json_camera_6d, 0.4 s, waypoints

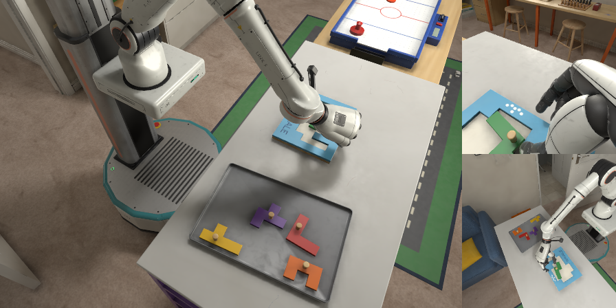R 343 -95 1031, 14 10 99, 96 22 -15, 35, tips 21 27 177, 21 105 178, 9 62 105, -14 57 94, -30 55 84. Base. Camera 856, 0 -58 -82
{"arm": {"position": [0.343, -0.095, 1.031], "rotation": [0.235, -0.970, 0.062, 0.963, 0.223, -0.154], "gripper": 0.035, "thumb": [0.021, 0.027, 0.177], "index": [0.021, 0.105, 0.178], "middle": [0.009, 0.062, 0.105], "ring": [-0.014, 0.057, 0.094], "little": [-0.030, 0.055, 0.084]}, "base": [0.000, 0.000, 0.000]}

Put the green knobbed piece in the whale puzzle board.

{"arm": {"position": [0.311, -0.091, 1.002], "rotation": [0.389, -0.919, -0.071, 0.875, 0.392, -0.284], "gripper": 0.035, "thumb": [0.021, 0.027, 0.177], "index": [0.022, 0.105, 0.178], "middle": [0.008, 0.062, 0.105], "ring": [-0.014, 0.057, 0.094], "little": [-0.030, 0.055, 0.085]}, "base": [0.000, 0.000, 0.000]}
